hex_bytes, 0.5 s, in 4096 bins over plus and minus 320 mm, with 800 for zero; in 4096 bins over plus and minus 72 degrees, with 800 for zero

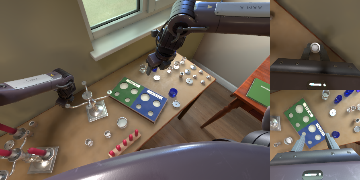R 94 449 414, -12 97 22, 88 0 48, 62. L -434 690 371, -49 87 12, 25 0 97, 26. Base. Camera 1499, 0 83 55, 100 0 0

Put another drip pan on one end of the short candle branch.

7B39668C97C17FD8ED6EC8788016928077FE7EDDB3800800800
